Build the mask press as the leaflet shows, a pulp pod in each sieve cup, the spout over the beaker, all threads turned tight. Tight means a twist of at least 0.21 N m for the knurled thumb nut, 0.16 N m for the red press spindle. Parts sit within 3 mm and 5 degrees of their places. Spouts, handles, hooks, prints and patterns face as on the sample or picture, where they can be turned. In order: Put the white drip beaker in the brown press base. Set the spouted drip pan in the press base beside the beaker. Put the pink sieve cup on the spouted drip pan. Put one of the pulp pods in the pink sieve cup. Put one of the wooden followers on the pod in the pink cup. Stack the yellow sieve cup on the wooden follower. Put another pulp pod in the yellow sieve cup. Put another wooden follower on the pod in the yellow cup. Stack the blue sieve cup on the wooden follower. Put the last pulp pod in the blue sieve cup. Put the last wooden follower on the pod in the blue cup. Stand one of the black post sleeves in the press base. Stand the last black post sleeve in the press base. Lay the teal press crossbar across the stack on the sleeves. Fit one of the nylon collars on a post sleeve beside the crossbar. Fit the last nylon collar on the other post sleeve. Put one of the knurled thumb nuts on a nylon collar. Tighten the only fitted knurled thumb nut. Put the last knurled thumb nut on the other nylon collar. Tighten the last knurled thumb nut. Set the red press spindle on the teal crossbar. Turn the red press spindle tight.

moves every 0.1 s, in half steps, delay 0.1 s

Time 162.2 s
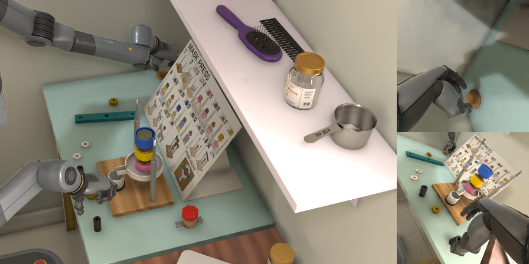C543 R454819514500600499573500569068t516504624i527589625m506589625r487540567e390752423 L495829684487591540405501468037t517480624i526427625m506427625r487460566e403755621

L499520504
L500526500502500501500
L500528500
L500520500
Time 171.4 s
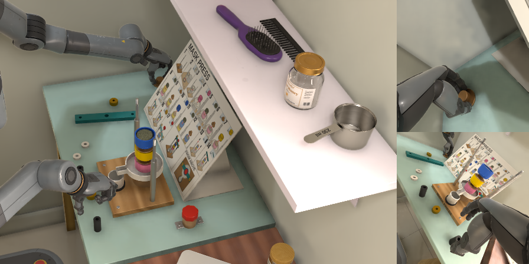C543 R454819514500600499573500569068t516504624i527589625m506589625r487540567e390752423 L492835674501600501412502452028t517476623i525433625m506431625r487460566e396759620

Lm500505500
Lt500496500
Lt500495499i500502499m500502499
L500500500t501487496i500505498m500505497r500500497
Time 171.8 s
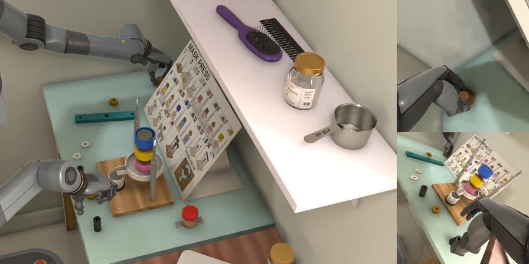C543 R454819514500600499573500569068t516504624i527589625m506589625r487540567e390752423 L492835674501600501412502452023t517474624i525435625m506435625r487460566e396759620

Lt502482494i499508497m500508496
L500496500t502483495r500500497
L500480500i499509498m500509497r500500497
L500460500r500500497
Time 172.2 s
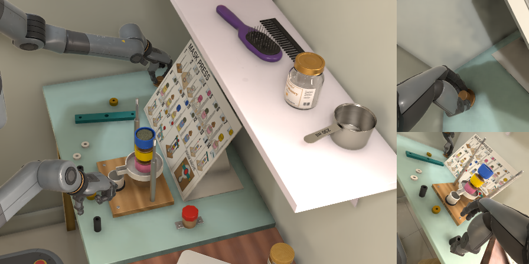C543 R454819514500600499573500569068t516504624i527589625m506589625r487540567e390752423 L492834674501600501412502452020t517472623i525436624m506435624r487459563e396759621

L500436494
L498418482500502500500r500500497
L494412461
L492416439500504500500
